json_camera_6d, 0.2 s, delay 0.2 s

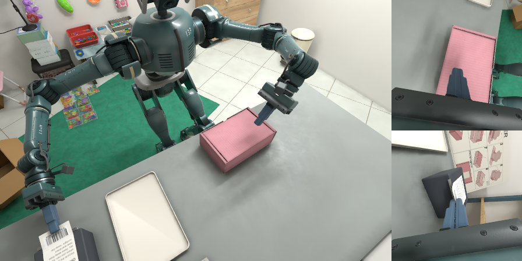R -383 265 529, 49 83 -27, 14 -38 -92, 0. L 215 -30 660, -46 76 46, -56 -65 51, 0. Base. Camera 661, -2 -61 -79
{"right": {"position": [-0.383, 0.265, 0.529], "rotation": [0.858, -0.416, 0.301, 0.139, -0.377, -0.916], "gripper": 0.000}, "left": {"position": [0.215, -0.030, 0.660], "rotation": [-0.683, 0.026, -0.730, -0.564, -0.653, 0.505], "gripper": 0.000}, "base": [0.000, 0.000, 0.000]}

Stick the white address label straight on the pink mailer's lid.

{"right": {"position": [-0.403, 0.223, 0.524], "rotation": [0.857, -0.416, 0.304, 0.188, -0.298, -0.936], "gripper": 0.000}, "left": {"position": [0.215, -0.030, 0.660], "rotation": [-0.684, 0.026, -0.729, -0.564, -0.652, 0.506], "gripper": 0.000}, "base": [0.000, 0.000, 0.000]}
